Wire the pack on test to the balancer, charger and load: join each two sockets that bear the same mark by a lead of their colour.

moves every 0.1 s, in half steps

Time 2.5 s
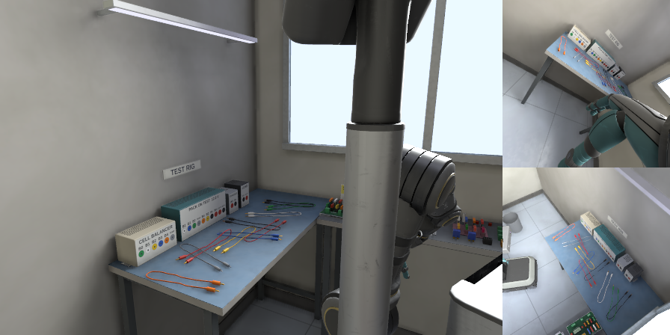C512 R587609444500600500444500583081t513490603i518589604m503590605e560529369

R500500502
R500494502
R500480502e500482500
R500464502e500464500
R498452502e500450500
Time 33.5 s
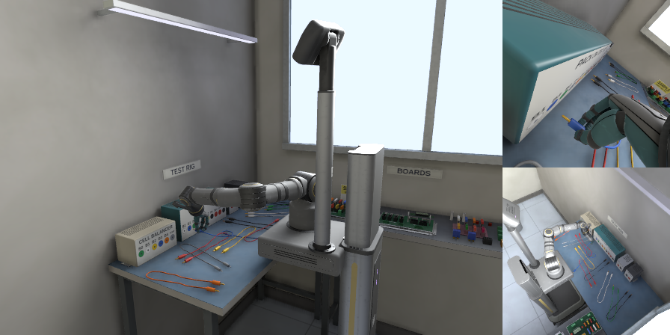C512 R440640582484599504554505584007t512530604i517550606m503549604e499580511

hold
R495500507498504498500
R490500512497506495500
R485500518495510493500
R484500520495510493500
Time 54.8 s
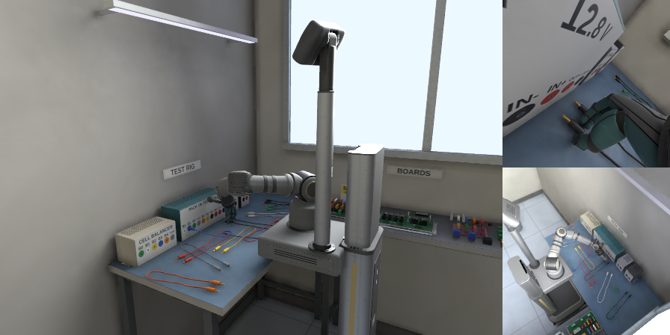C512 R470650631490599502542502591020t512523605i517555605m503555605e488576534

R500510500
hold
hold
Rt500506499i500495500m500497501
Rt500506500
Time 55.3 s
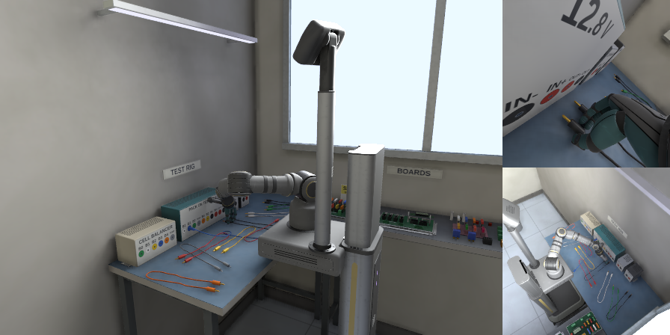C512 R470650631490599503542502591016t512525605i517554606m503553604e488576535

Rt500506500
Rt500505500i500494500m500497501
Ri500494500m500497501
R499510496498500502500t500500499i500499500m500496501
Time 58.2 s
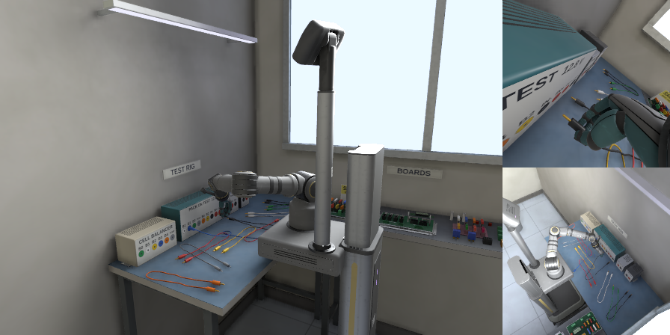C512 R464638618484599504554505584007t512530604i517549605m503548605e492574523

R489520506i500490496
hold
hold
R500500502
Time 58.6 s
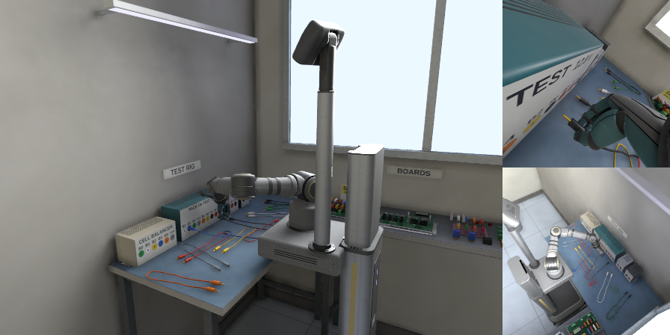C512 R462640618484599504554505584007t512529604i518549605m503547605e491575524

hold
hold
R493500505499502496500
R486500510495504491500
R481500513494504489500
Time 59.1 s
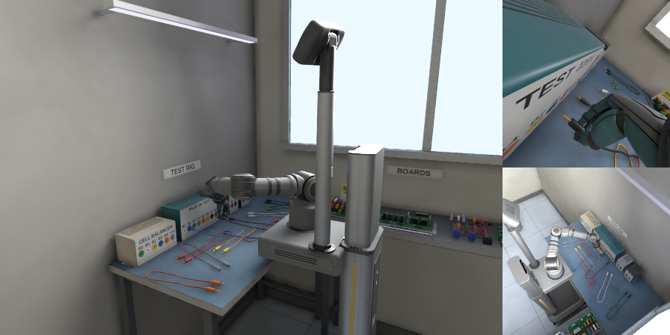C512 R461640619486599503555505583007t512529604i518549605m503547605e491576526

R479500513492504488500
R482500511
R484500511
R486500510
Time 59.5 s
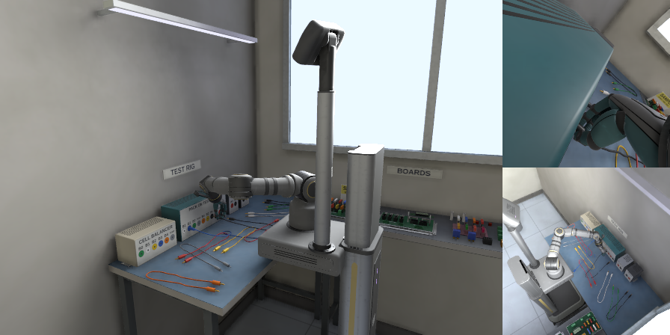C512 R458641620491600500557505582007t512529604i518549605m503547605e488577531

R488500510
R488500510
R490500508
hold
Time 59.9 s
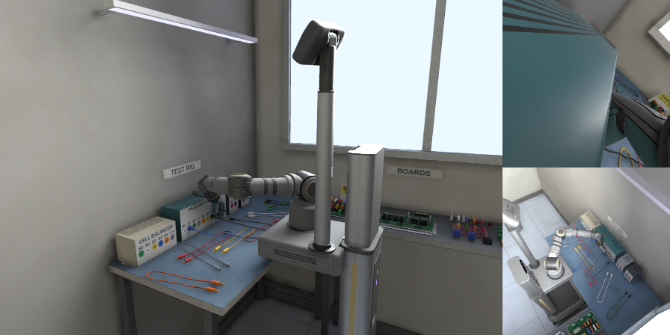C512 R456641622491600500557505582007t512529604i518549605m503548606e488578533

R495498503t503516494i499490496m501495497
Rt503518493i499488496m501494497
Rt504520492i499487495
Rm500493497
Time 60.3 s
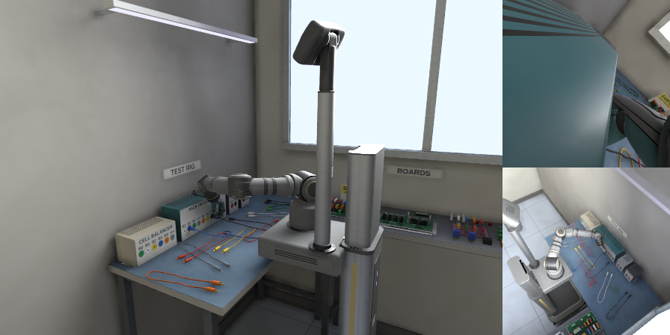C512 R456641622491600500557505582007t511529604i517549605m504548605e488578533

R495500503t505522490i500484493m500492496
R491500505t505525488i500482492m500491495
R488500508t505526488
R484498509i498481491m501490495
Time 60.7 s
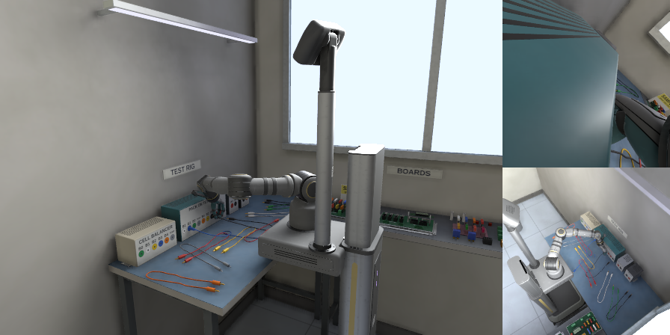C512 R455641622491600500557505582006t512530604i519549605m503548605e487578534

R484498509
R482498507
R480498509t505527487
R479498506
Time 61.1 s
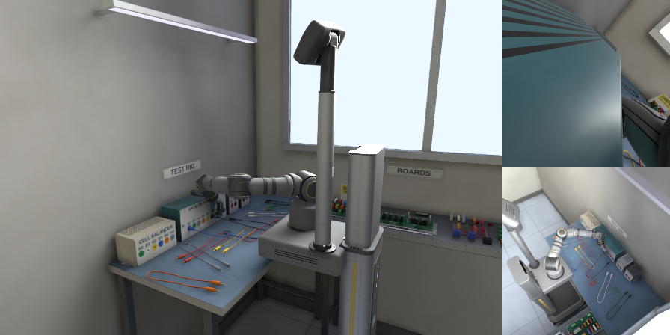C512 R454640623492600500557505582006t510530604i518549605m503548605e487578536

R477498506
R477500504
hold
R481502505
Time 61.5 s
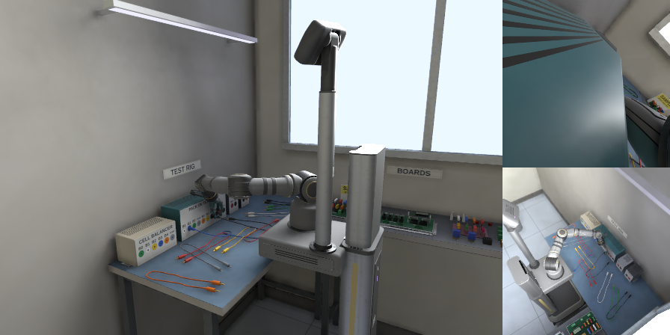C512 R453640623492600500558505582006t509531603i518549606m503549606e487579537

R487502506
R495500503
R502500502
R504500501
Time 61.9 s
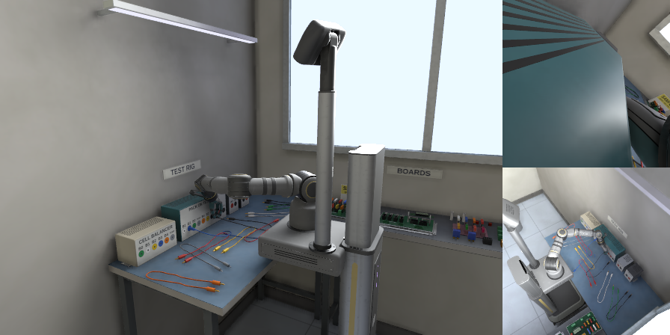C512 R453640623492600500557505582006t510531604i518549606m503548605e487578536

R506500499
hold
hold
Rt504524489i498482492
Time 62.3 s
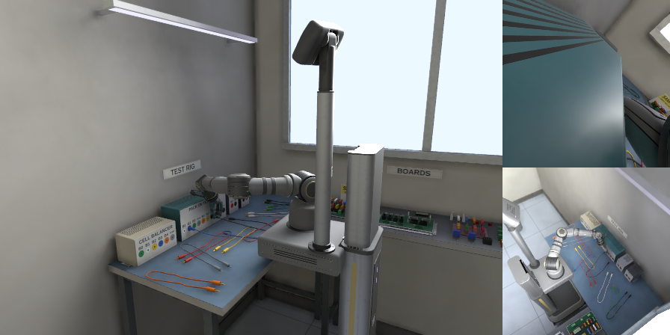C512 R453640623491600500557505582006t512530604i519549606m503548605e487578535

Rt504526487i498480491
hold
Rt504526488
Rt504519492i501486494m500494497
R502498500t502505498i501497498m500502499
R504496499t501494501i501506500m500507500
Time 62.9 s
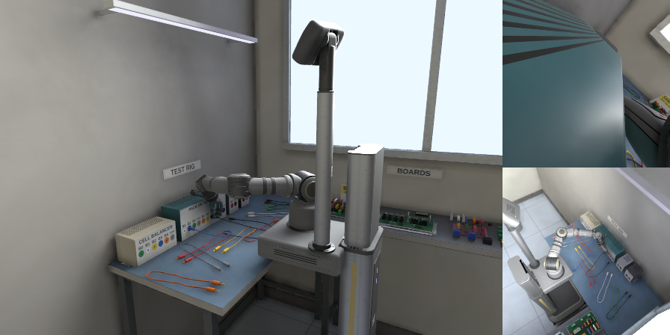C512 R453640623491600500556505582006t512530604i517549606m503548605e487578535

R509492497t501493501i500507500m500508500
R513482494t501493501i500506500
R520472489i500503500e508486477
R538466480500496502500t500499500e516478458
